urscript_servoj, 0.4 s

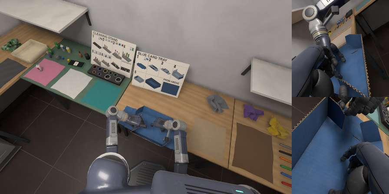R joints -66 23 56 81 14 -77 -65, 422 57 16, 1 0 -100, 29 96 0, 45, tips 13 7 123, 15 89 124, 6 43 74, -10 40 66, -21 39 60. L joints 51 17 -33 80 72 -109 -95, 384 175 72, 0 -44 -90, -1 90 -44, 28, tips 15 -17 107, 16 -77 107, 6 -43 74, -10 -40 66, -21 -39 60. Torso joints 600. Base. Camera 96 121 1004, 50 7 -86, 21 -98 5
servoj([-1.1457, 0.4035, 0.9690, 1.4189, 0.2464, -1.3510, -1.1320]) # right
rq_move(136) # right
set_thumb([0.013, 0.007, 0.123]) # right
set_index([0.015, 0.089, 0.124]) # right
set_middle([0.006, 0.043, 0.074]) # right
set_ring([-0.010, 0.040, 0.066]) # right
set_little([-0.021, 0.039, 0.060]) # right
servoj([0.8967, 0.2929, -0.5679, 1.3913, 1.2511, -1.8959, -1.6634]) # left
rq_move(179) # left
set_thumb([0.015, -0.017, 0.107]) # left
set_index([0.016, -0.077, 0.107]) # left
set_middle([0.006, -0.043, 0.074]) # left
set_ring([-0.010, -0.040, 0.066]) # left
set_little([-0.021, -0.039, 0.060]) # left
set_torso([0.600])
set_base([0.000, 0.000, 0.0000])

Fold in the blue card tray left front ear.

servoj([-1.1437, 0.3964, 0.9746, 1.3964, 0.2565, -1.3275, -1.1455]) # right
rq_move(176) # right
set_thumb([0.013, 0.016, 0.123]) # right
set_index([0.014, 0.088, 0.124]) # right
servoj([0.9348, 0.3243, -0.6045, 1.3635, 1.2766, -1.8798, -1.6617]) # left
set_thumb([0.016, -0.017, 0.107]) # left
set_middle([0.007, -0.043, 0.074]) # left
set_ring([-0.011, -0.040, 0.066]) # left
set_little([-0.022, -0.039, 0.060]) # left
set_torso([0.599])
